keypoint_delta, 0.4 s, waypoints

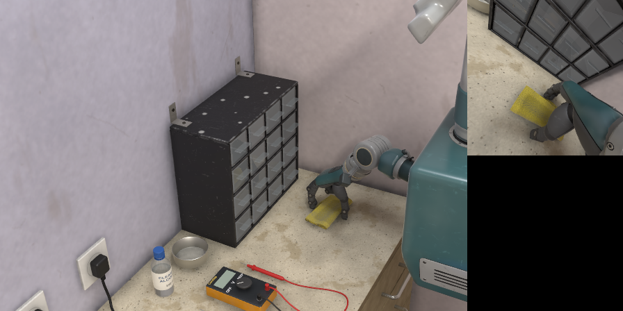R 190 1011 1353, 1 100 0, -81 0 59, 77, tips 17 1 125, 21 92 126, 4 95 125, -9 38 58, -21 38 55. Camera 1025, -3 53 85, 100 5 0

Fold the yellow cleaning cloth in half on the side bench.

R500501500455499532545499466t505547494i504483502m499489501r500500500l500500500
